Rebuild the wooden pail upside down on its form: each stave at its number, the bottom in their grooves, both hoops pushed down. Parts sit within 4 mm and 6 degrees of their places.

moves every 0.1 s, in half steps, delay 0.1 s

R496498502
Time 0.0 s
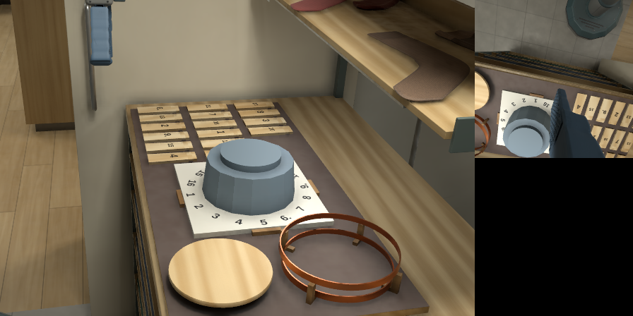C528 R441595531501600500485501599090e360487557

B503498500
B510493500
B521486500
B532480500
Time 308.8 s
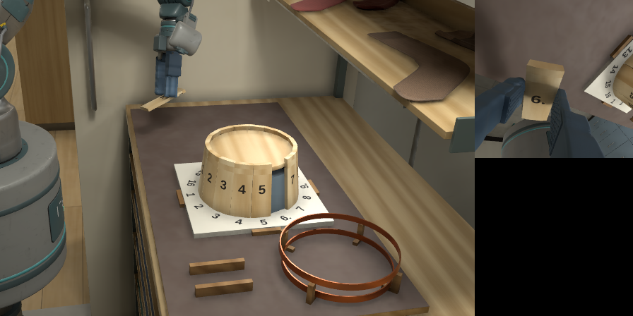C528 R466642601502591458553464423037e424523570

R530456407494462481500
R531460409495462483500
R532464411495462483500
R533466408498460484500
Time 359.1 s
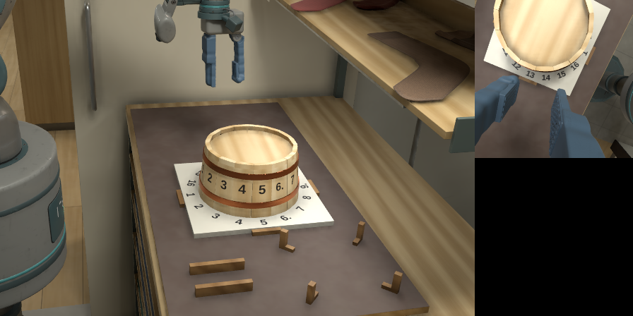C528 R494617561503599489406500466045e420503531

hold
hold
hold
hold
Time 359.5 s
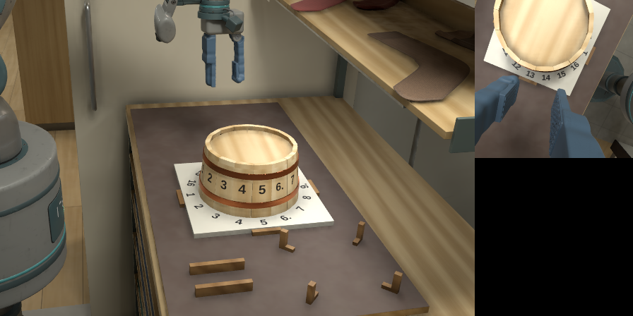C528 R494617561503599489406500466045e420503531

done
